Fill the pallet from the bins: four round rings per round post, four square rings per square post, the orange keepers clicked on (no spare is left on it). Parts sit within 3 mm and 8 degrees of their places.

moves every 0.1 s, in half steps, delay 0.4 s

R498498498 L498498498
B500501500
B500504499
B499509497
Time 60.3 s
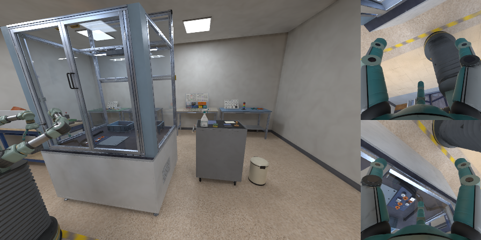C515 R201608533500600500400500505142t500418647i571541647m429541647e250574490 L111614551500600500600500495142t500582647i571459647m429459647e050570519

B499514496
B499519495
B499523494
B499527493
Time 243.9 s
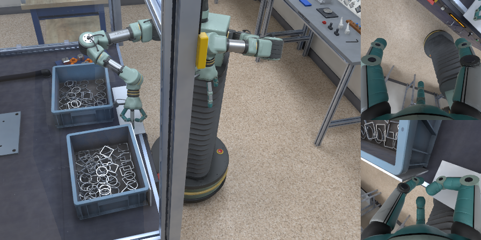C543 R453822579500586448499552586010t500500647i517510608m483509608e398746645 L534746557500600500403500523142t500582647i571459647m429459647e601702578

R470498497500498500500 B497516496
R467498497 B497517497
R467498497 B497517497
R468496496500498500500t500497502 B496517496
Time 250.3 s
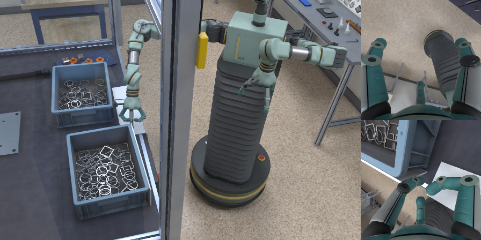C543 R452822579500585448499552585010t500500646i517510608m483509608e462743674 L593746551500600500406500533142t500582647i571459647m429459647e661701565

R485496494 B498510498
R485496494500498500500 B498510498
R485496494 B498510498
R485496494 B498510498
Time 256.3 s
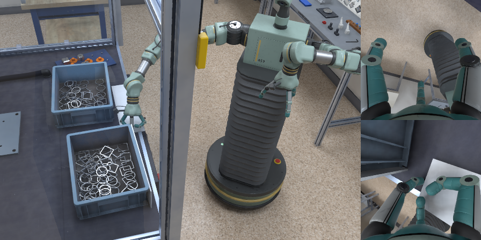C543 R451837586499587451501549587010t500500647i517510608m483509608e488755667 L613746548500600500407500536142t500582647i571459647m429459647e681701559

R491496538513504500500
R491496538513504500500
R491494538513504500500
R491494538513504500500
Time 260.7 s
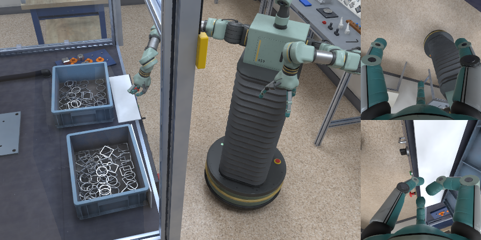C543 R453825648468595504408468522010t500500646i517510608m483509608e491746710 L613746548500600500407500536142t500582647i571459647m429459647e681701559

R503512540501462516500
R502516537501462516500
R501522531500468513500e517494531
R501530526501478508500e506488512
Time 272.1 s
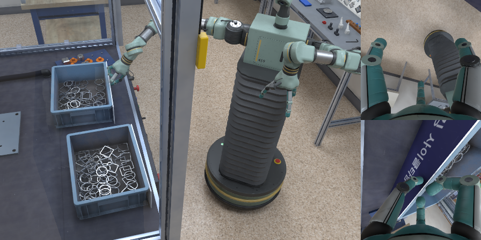C543 R417813653447583485420445479012t500497648i517510608m483509609e492745713 L613746548500600500407500536142t500582647i571459647m429459647e681701559

hold
Rt500509495
Rt500510495
Rt500510495
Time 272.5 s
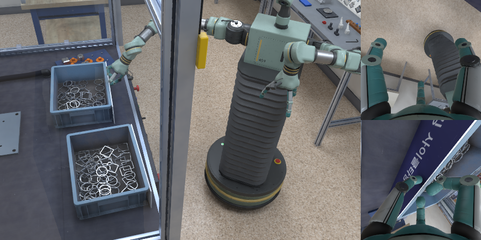C543 R416812652447584486419445479013t500495649i517510608m483509609e492745712 L614746548500600500407500536142t500582647i571459647m429459647e681701559

Rt500510495
Rt500511495
Rt500512494
Rt500512494
Rt500512493
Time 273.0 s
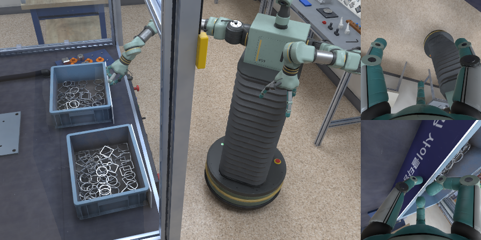C543 R416813652447584486419445479012t500497648i517510608m483509609e492745712 L613746548500600500407500536142t500582647i571459647m429459647e681701559

R494498498t500512493
Rt500512493
R500496500t500512493
R509496502
R516496505
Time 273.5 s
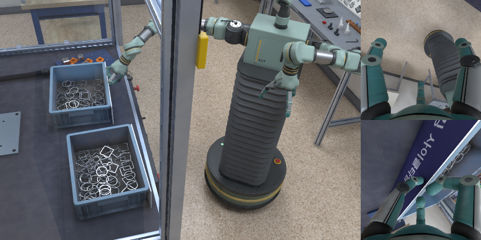C543 R415813652447584486419445479011t500499647i517510608m483509609e492745712 L613746548500600500407500536142t500582647i571459647m429459647e681701559

R522494507
R528490509500500500500e508506519 Le497500500
R536484512502500497500t500498502
R545470514502500494500t500492505
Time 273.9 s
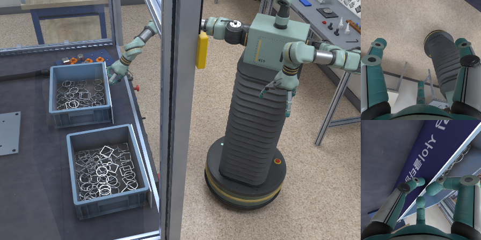C543 R417813652447583485420445478013t500505644i517510608m483509609e492745713 L613746548500600500407500536142t500582647i571459647m429459647e681701559

R555456520503500490500t500491505
R551456519501508488500
R536466515500522487500t500497502
R522478511497534488500
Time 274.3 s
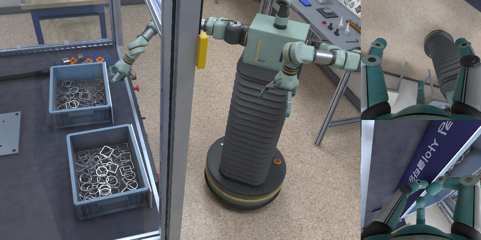C543 R424810655448585486418447478013t500505644i517510608m483509609e494745718 L613746548500600500407500536142t500582647i571459647m429459647e682701559

R516482509495540486500
R514482511495542486500
R516480512497542488500
R516480512497542488500
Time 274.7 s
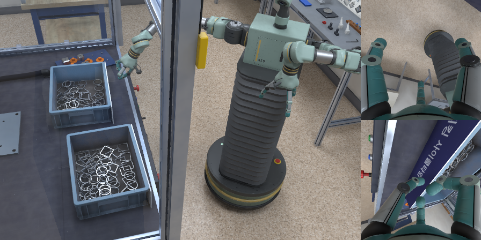C543 R430805657453588491413452488010t500500647i517510608m483509609e496744721 L613746548500600500407500536142t500582647i571459647m429459647e681701559

R518480513497542488500
R515480514496542489500
R515482514496542489500
R515482514495542486500
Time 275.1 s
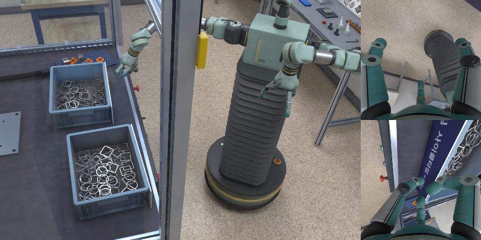C543 R432802659460592501409460513010t500500647i517510608m483509609e495744718 L613746548500600500407500536142t500582647i571459647m429459647e681701559

R516482515495542486500
R516480515497542488500
R516480515497544488500
R515480514496544489500
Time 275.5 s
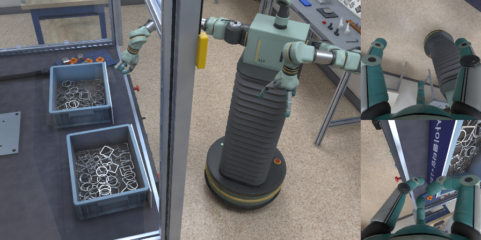C543 R435799662468595508414468539010t500500647i517510608m483509609e494743716 L613746548500600500407500536142t500582647i571459647m429459647e681701559

R515480514496542489500
R515482514496540489500
R515482514497540488500
R512486511497530490500
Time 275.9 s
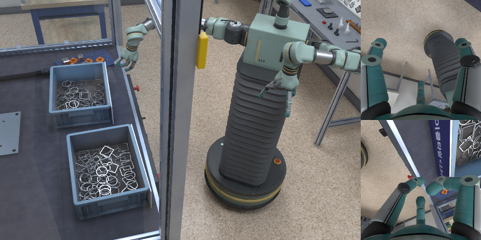C543 R438796665480597513428477565010t500500647i517510608m483509609e493743714 L613746548500600500407500536142t500582647i571459647m429459647e681701559

hold
hold
hold
B501500500
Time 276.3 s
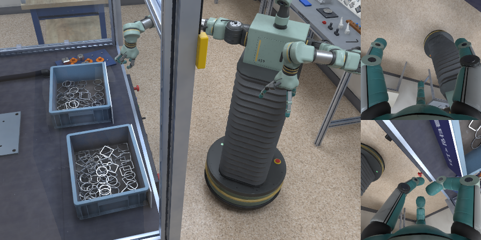C543 R440794667490598514442483580010t500500647i517510608m483509609e492742712 L613746548500600500407500536142t500582647i571459647m429459647e681701559

B505502500
B511504500
B519506500
B526508500
B533511500
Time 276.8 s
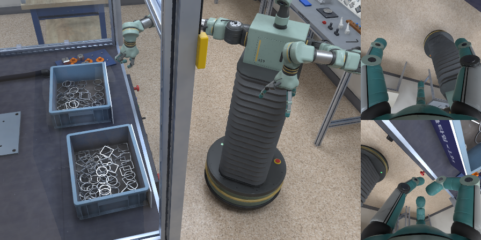C543 R440794667490599514443483581010t500500647i517510608m483509609e492742711 L613746548500600500407500536142t500582647i571459647m429459647e681701558

B538513500
B544515500
B548516500
B552517499
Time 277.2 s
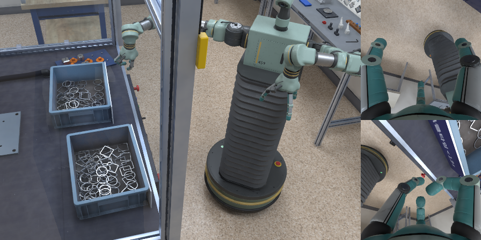C543 R440794658490599514443483581010t500500647i517510608m483509609e491742700 L612746539500600500407500536142t500582647i571459647m429459647e681701548

B555518499
B557519500
B557519500
B557519500
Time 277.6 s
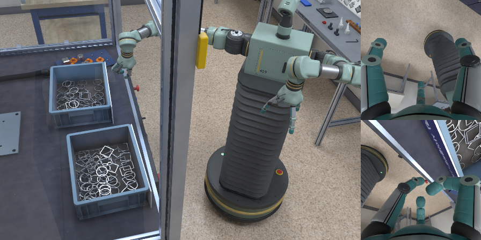C543 R439794638490599514443483581010t500500647i517510608m483509609e490742680 L611746519500600500407500536142t500582647i571459647m429459647e680701527

B557519500
B555518500
B551517500
R503496502 B547516500
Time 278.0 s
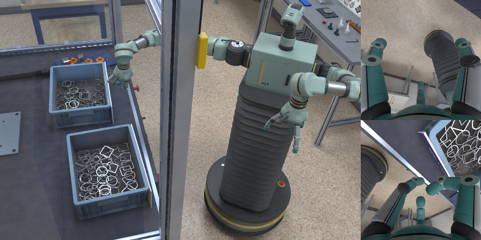C543 R437794613490599514443483581010t500500647i517510608m483509609e489742655 L610747493500600500407500537142t500582647i571459647m429459647e678701501

B543514500
B538512499
B532511500
B525509500
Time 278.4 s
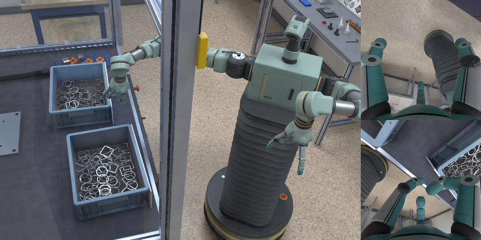C543 R436794589490599514443483581010t500500647i517510608m483509609e488742632 L608747469500600500407500537142t500582647i571459647m429459647e677701478

B518506500
B511503500
hold
hold
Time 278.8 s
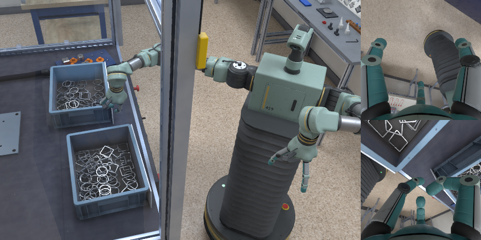C543 R435794573490599514443483581010t500500647i517510608m483509609e487742617 L607746453500600500407500537142t500582647i571459647m429459647e676701463

hold
hold
hold
hold
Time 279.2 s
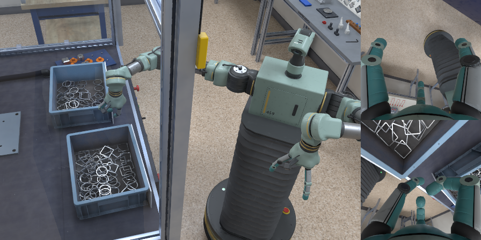C543 R435794569490599514443483581010t500500647i517510608m483509609e487742615 L607746449500600500407500537142t500582647i571459647m429459647e676701461

hold
hold
hold
R515496481498504499500
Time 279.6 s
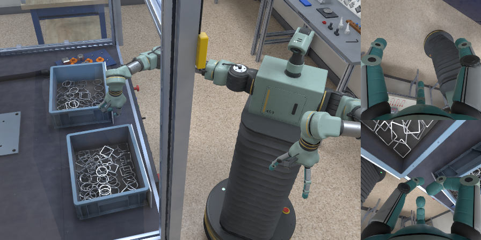C543 R435793569490599514443483581010t500500647i517510608m483509609e487742614 L607746449500600500407500537142t500582647i571459647m429459647e676701461

R527498455496508499500
R541500420494512498500
R549500402491514498500 L504500498
R558500388490516497500
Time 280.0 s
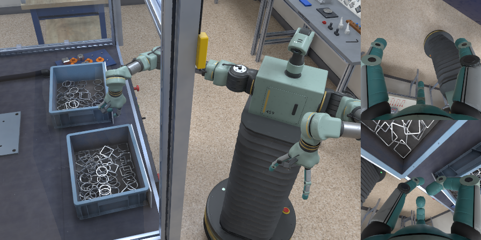C543 R435794569490599514444483581010t500500647i517510608m483509609e487742614 L607746450500600500407500537142t500582647i571459647m429459647e676701461

R559500389490518497500
R561502390489518494500
R559500389489518494500
R559500389488516496500
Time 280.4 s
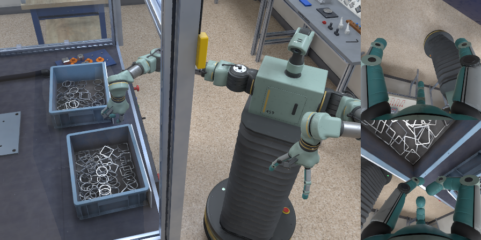C543 R443794551493599510451488586010t500500647i517510608m483509609e484743606 L607747449500600500407500537142t500582647i571459647m429459647e676701461

R559500389490516497500
R559502389490518497500
R559500386490518497500
R559502389488518496500
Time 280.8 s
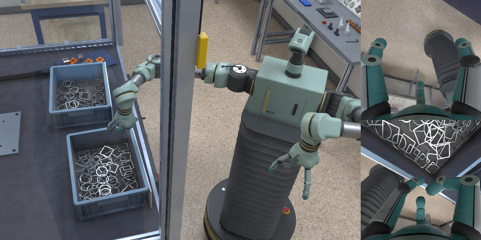C543 R453795532496600505460494592010t500500647i517510608m483509609e482743593 L607746449500600500407500537142t500582647i571459647m429459647e676701461

R559500389488518496500
R559500389488518496500
R559500389490516497500
R559502389490516497500
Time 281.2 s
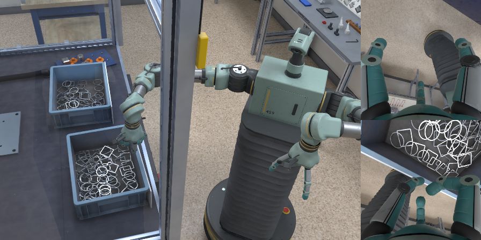C543 R463796511498600499471501596010t500500647i517510608m483509609e481746578 L607746449500600500407500537142t500582647i571459647m429459647e676701461

R557504392490516497500
R550514408490516497500
R540526427491512498500
R525540454
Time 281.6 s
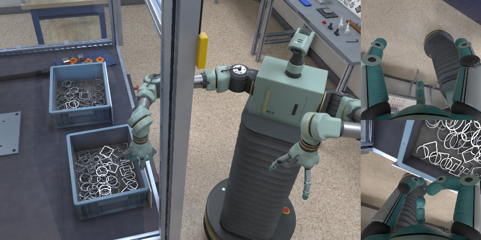C543 R474797489500600492482508598010t500500647i517510608m483509609e483748561 L607746449500600500407500537142t500582647i571459647m429459647e676701461

R515550474
R507552488
R505546494
R504528498
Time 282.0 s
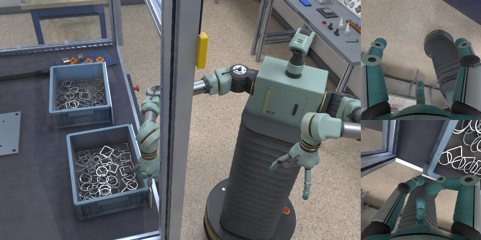C543 R483802471501599486491514599010t500500647i517510608m483509609e487753550 L607747449500600500407500537142t500582647i571459647m429459647e676701461

hold
hold
hold
hold
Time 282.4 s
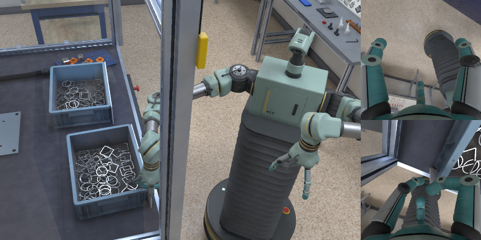C543 R483810470501599486491514599010t500500647i517510608m483509609e488757548 L607746449500600500407500537142t500582647i571459647m429459647e676701461

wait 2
R500498510
R498498516
R497500520
R497498520
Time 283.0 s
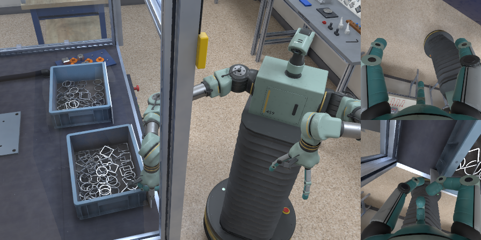C543 R483811469501599486491514599010t500500647i517510608m483509609e488758548 L607746449500600500407500537142t500582647i571459647m429459647e676701461

R498498519
R499498514
R500498513
R500496513
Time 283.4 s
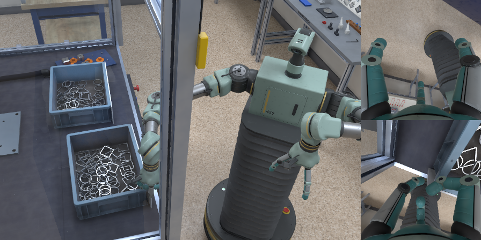C543 R482811473501599486491514599010t500500647i517510608m483509609e487758551 L607746449500600500407500537142t500582647i571459647m429459647e676701461

hold
hold
hold
R510490493
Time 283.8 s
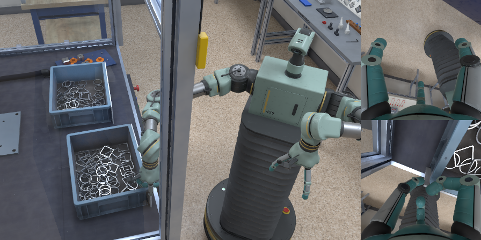C543 R482812475501599486491514599010t500500647i517510608m483509609e486758554 L607746449500600500407500537142t500582647i571459647m429459647e676701461

R521482489503496500500
R537468501507484500500
R547460518510472503500
R541464531511466506500
R528476539511464508500
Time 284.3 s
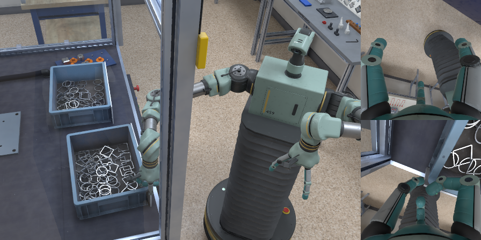C543 R483810474502599486491514599010t500500647i517510608m483509609e487757553 L607746449500600500407500537142t500582647i571459647m429459647e676701461

R513488540513464510500
R505496539512462511500
R499502542510462513500
R496504545509460514500
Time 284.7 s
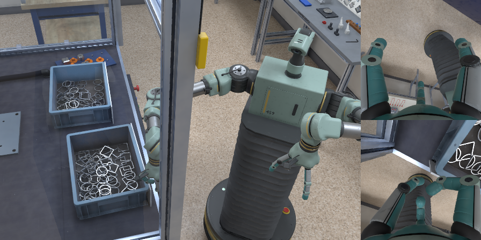C543 R489805478501600492474508596010t500500647i517510608m483509609e486752553 L607746449500600500407500537142t500582647i571459647m429459647e676701461

R495504546509460514500
R495504546510460513500
R495504546510462513500
R495504546510462513500
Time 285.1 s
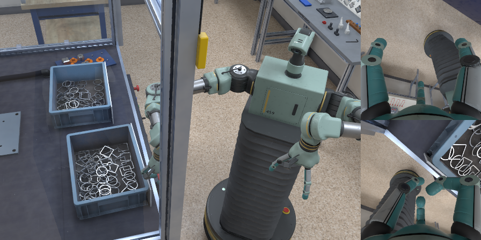C543 R489805486493600499448497585010t500500647i517510608m483509609e484749557 L607746449500600500407500537142t500582647i571459647m429459647e676701461

R495504546509460514500
R494504548509460514500
R494504548510460513500
R495504546510462513500
